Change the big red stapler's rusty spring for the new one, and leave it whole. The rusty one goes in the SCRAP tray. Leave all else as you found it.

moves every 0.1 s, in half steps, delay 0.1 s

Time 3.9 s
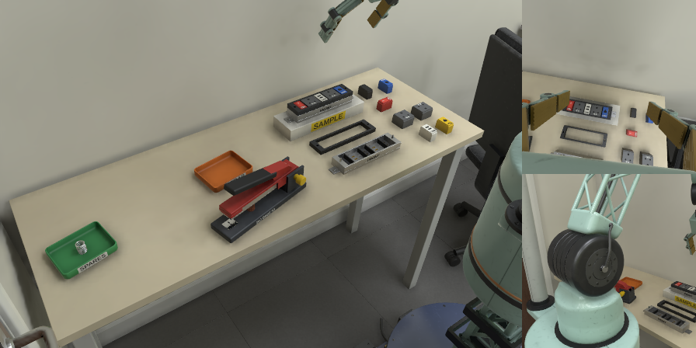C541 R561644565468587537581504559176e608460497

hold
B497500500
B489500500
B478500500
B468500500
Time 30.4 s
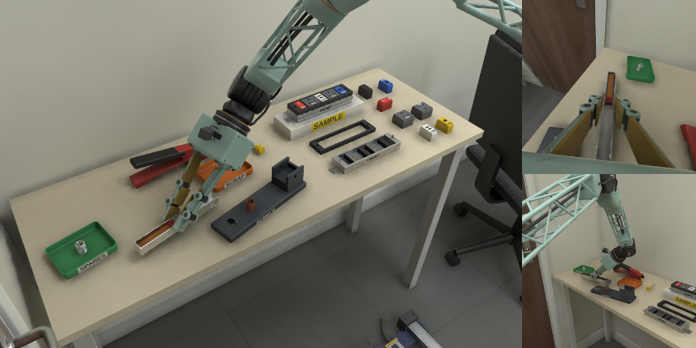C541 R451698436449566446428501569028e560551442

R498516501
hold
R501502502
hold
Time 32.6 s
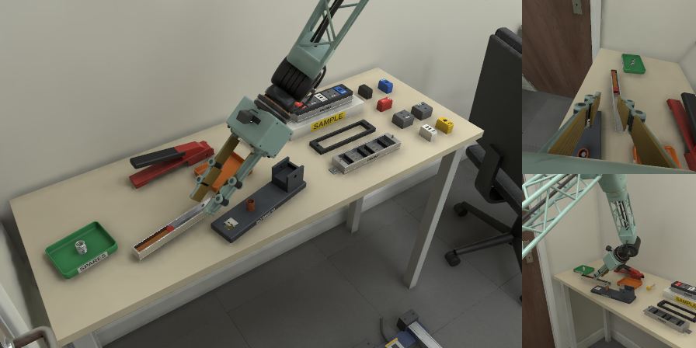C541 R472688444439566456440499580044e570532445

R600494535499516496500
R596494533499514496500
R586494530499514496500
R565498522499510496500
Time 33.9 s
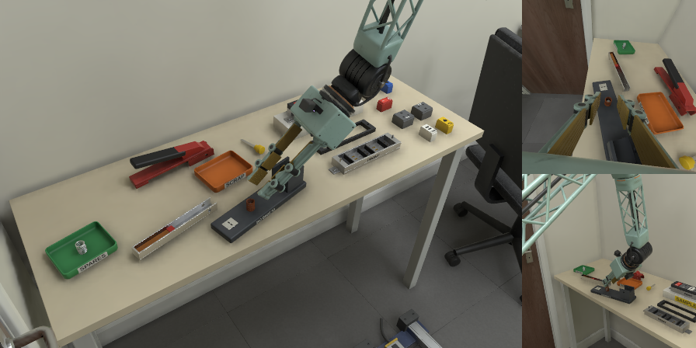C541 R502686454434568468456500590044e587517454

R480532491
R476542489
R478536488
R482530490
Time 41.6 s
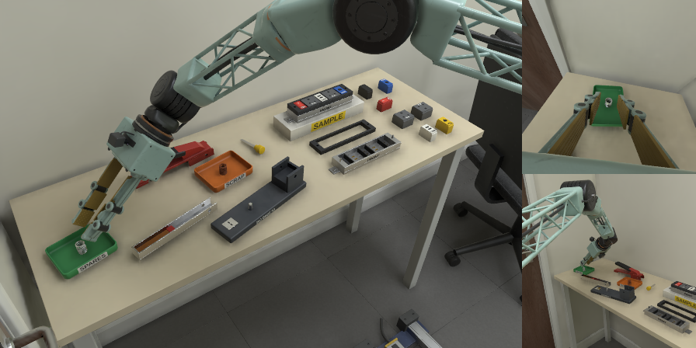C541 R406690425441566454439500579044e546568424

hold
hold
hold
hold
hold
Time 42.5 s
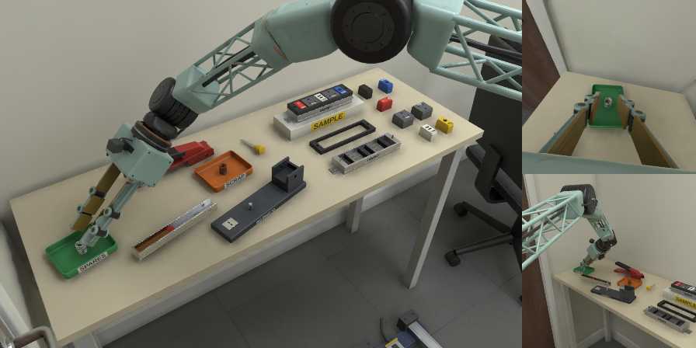C541 R404694424440566454439500580044e545571423

R483530489
R489524490
R494510494
hold
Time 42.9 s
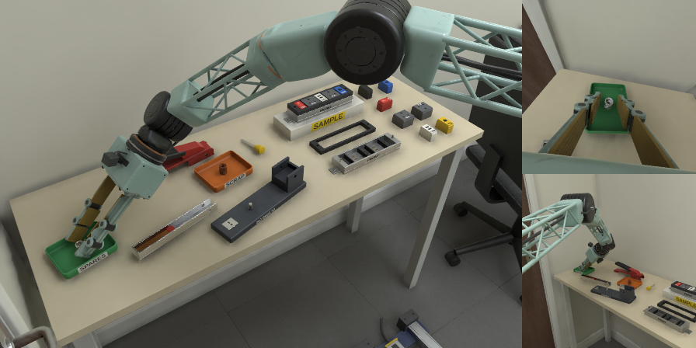C541 R401700421440566454439500580044e543580422

hold
hold
R500500500500500500460
R500500500500500500460
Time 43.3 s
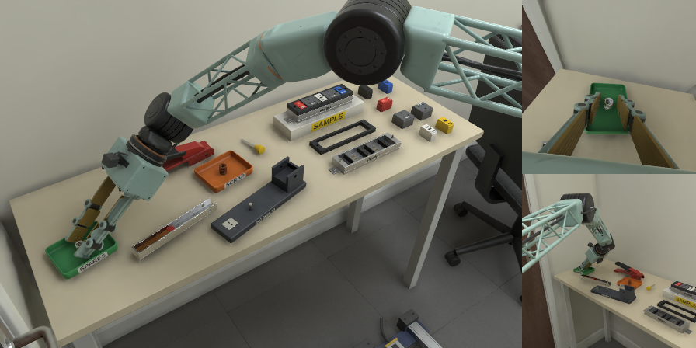C541 R401700421440566455440500580044e543580421

R500500500500500500460
R500500500500500500466
hold
hold
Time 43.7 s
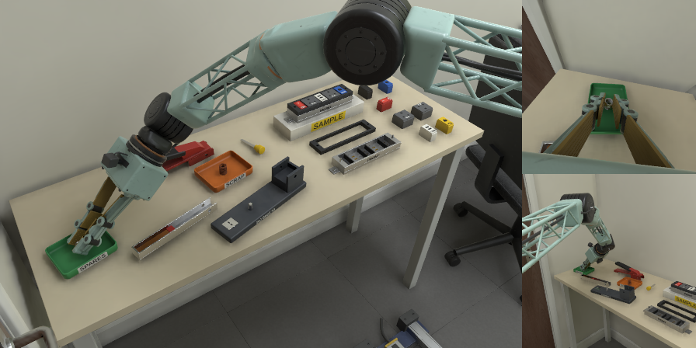C541 R401700421440566455440500580020e543580421

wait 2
R504478502
R513458506
R540450514500502500500
R565462519501502497500
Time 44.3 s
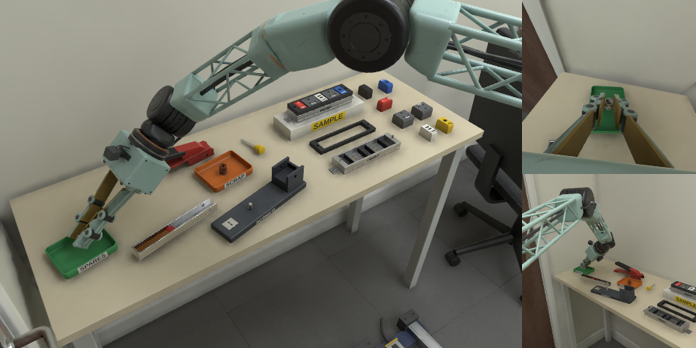C541 R403694423439565455441499580020e543574422

R585474523501502497500
R594486527499502496500
R596494530497502495500
R597496528497502495500
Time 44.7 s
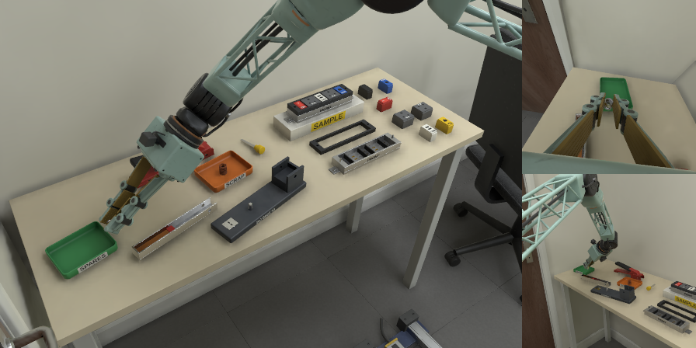C541 R422689428436565459445498583020e550553426

R597498527499502496500
R597496527499502496500
R596496530499502496500
R596496530498500497500
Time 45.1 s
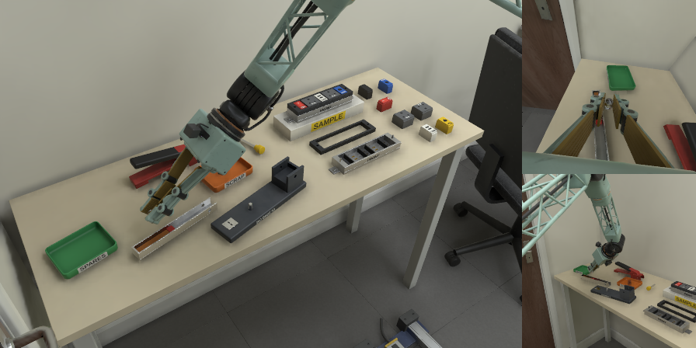C541 R443688435434565462449499586020e559540432

R595496529498502497500
R595498529498502497500
R598498529499502496500
R598498529498502497500
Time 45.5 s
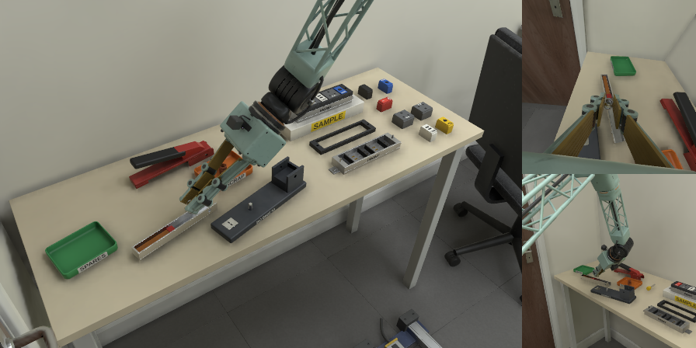C541 R465687441433565464452499588020e568530439

R596498530498502497500
R593500530498502497500
R586502525498502497500
R575506523499502498500
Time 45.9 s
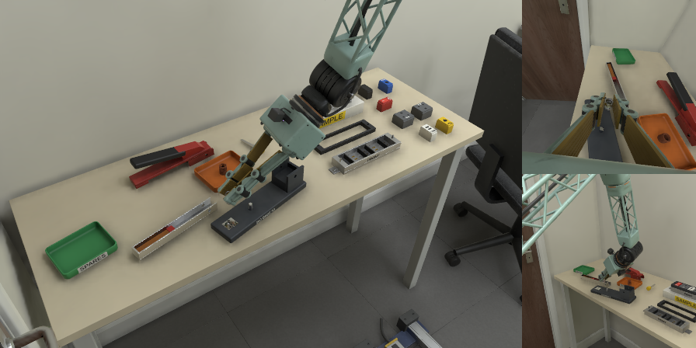C541 R486687448432565466455499589020e577523447

R549514516
R525516510499500498500
R509512503
hold
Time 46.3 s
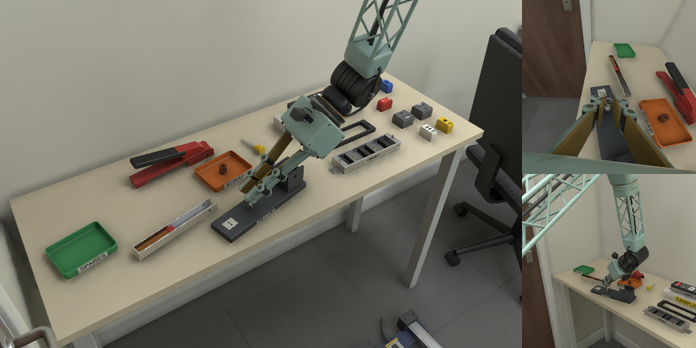C541 R495689451432565467456500590020e583523453

hold
hold
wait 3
R500502500
R498506501
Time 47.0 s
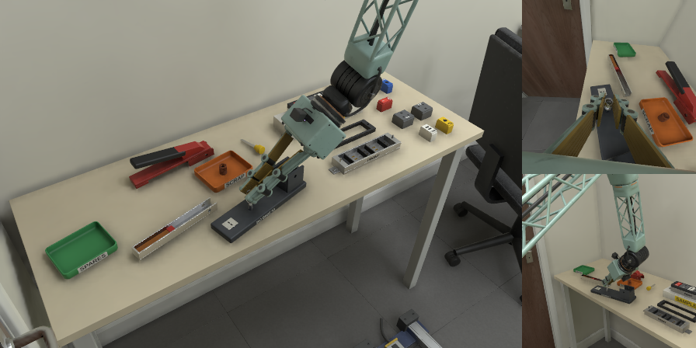C541 R495689451432566467456500590020e583523453

R498510501
R500512500
R501516502
R501518502
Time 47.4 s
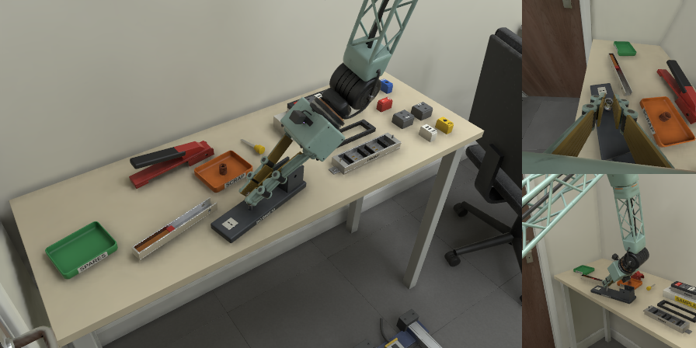C541 R495691451432565467456500590020e582524454

R500520500
R500520500
R500516500
R502508499
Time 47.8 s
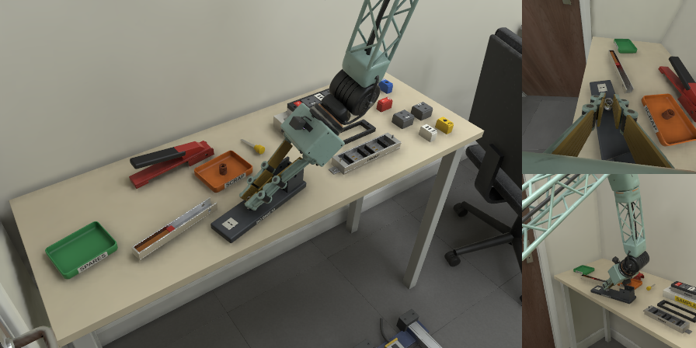C541 R495696451432565467456500590020e581528455

R502502499
hold
hold
R500502500499500498532
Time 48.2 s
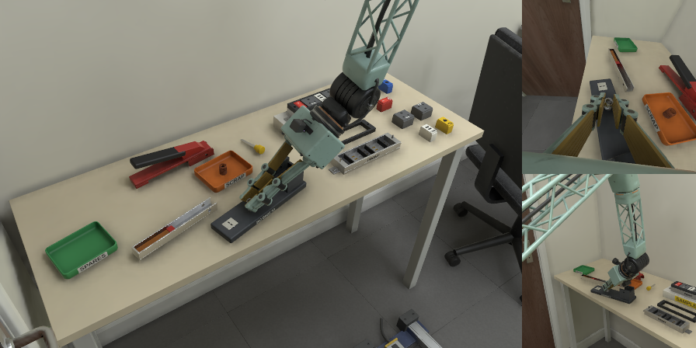C541 R495697451432565467456500590020e580529455

hold
hold
hold
hold
